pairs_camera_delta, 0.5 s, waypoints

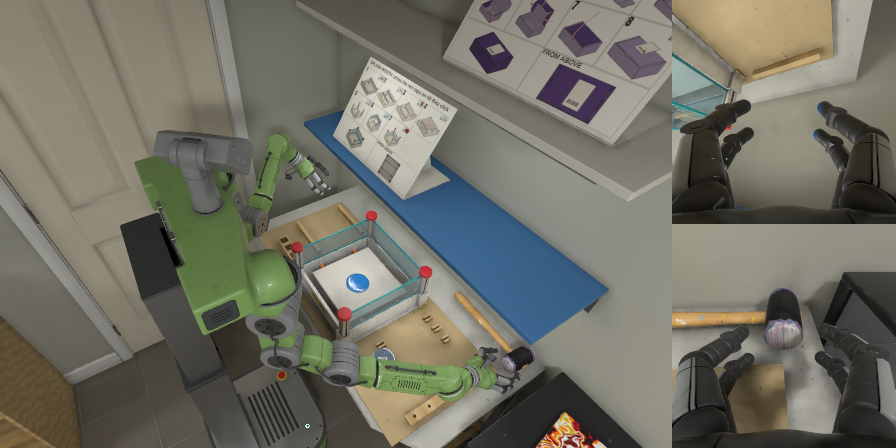R 518 446 1250, 82 2 57, 45 59 -67, 76, tips 18 -46 147, 18 46 146, -18 46 147, -18 -46 146. L -49 -165 1611, 64 50 58, -10 -69 72, 74, tips 19 45 147, 18 -45 147, -18 -45 147, -18 45 147. Base. Camera 1240, 0 -71 -70

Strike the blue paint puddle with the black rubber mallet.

R: position x=+28 y=+0 z=+21 grip=-1 thumb thumb_x=+0 thumb_y=+1 thumb_z=+0 index index_x=+0 index_y=+0 index_z=+0 middle middle_x=+0 middle_y=+0 middle_z=+0 ring ring_x=+0 ring_y=+0 ring_z=+0 | L: position x=+1 y=+0 z=+0 grip=+1 thumb thumb_x=+0 thumb_y=+1 thumb_z=+0 index index_x=+0 index_y=+0 index_z=+0 middle middle_x=+0 middle_y=-1 middle_z=+0 | base forward=+0 left=+0 turn_left=+0.0
